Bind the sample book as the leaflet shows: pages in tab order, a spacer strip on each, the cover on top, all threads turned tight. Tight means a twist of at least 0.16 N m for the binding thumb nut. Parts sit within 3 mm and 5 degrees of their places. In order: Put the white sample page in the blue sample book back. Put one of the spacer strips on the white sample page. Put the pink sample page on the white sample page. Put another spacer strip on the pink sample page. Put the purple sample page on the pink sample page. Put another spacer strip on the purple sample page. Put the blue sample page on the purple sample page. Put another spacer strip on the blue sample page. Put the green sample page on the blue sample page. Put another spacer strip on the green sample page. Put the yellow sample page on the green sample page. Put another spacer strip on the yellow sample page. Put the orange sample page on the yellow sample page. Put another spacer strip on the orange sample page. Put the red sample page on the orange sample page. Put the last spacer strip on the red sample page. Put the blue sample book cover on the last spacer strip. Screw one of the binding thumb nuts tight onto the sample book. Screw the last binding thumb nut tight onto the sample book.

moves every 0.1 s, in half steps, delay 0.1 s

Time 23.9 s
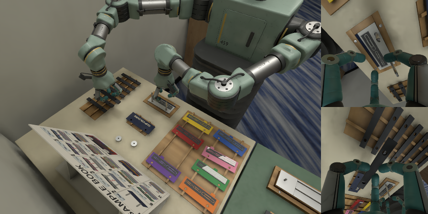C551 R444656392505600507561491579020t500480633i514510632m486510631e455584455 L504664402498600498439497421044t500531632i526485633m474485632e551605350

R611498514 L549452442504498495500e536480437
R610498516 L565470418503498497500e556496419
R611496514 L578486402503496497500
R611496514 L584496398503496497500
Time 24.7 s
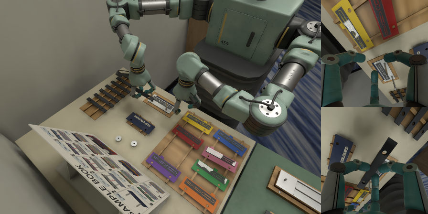C551 R482656397505600507561491579020t500480633i514510632m486510631e455586459 L526656374501600502441502419044t500531632i526485633m474485632e572601324

R600504514 L584500396503496497500
R590510512 L584500396503496497500
R565516509 L584500398
R543518506 L584500398501496498500
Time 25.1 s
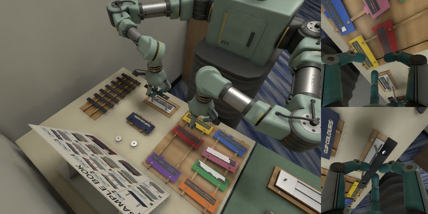C551 R498657400505600508561491579020t500480633i514510632m486510631e456589454 L541656356502600504443505418044t500531632i526485633m474485632e592600312

R520512504 L583500400501496498500
L583504400501496498500
R504500501 L576516405501496498500
L567530417
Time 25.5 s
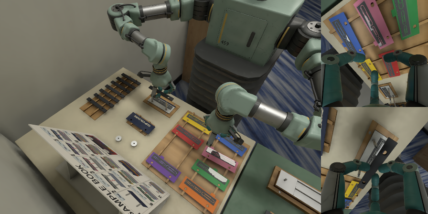C551 R502659400506600508561490579020t500480633i514510632m486510631e456592451 L555657338503600505445506417044t500531632i526485633m474485632e614597305

L549540442501498498500
Rt500506496i499497499m501496498 L530540467
L511526487
L503512497
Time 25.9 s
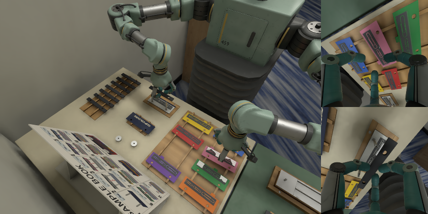C551 R502659400506600508561490579020t500481633i514510632m486510631e456592451 L563664328504600506446507416044t500531632i526485633m474485632e627599304

hold
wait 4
R501496503
L499498504
hold
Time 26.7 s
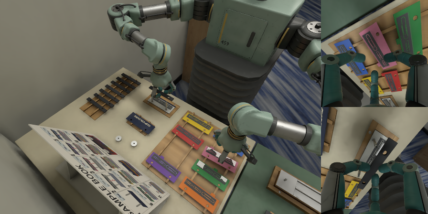C551 R502659400506600508561490579020t500481633i514510632m486510631e456592451 L563665328504600505446507416044t500531632i526485633m474485632e628599304

hold
hold
R500500496497500501500 L502510501502500501500
R495502491 L502524501
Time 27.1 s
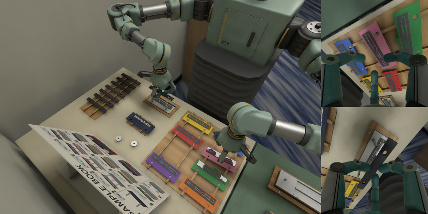C551 R502659400506600508561490579020t500481633i514510632m486510631e456592451 L563665328504600505446506416044t500531632i526485633m474485632e627600304

R491504486497500503500 L502538501
R489504485496502505500 L502542501
R492506488 L501540503
R497506492 L501532503t500498500i496502500m504502500
